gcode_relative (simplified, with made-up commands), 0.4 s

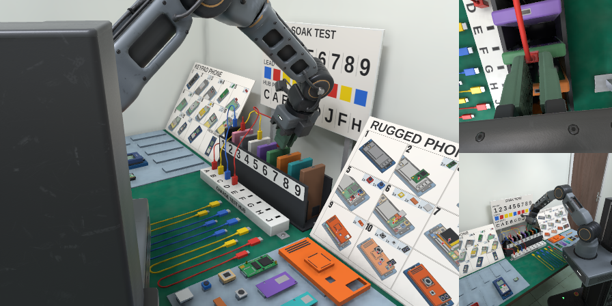R 357 -440 977, 41 16 -90, 36 -93 0, 11. Base. Camera -461 -154 1307, 90 -16 -39, -18 -98 0

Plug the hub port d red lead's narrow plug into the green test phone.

G91 G1 X-0.7 Y1.1 Z-9.0 A0.0 B0.0 C0.0 S0.0
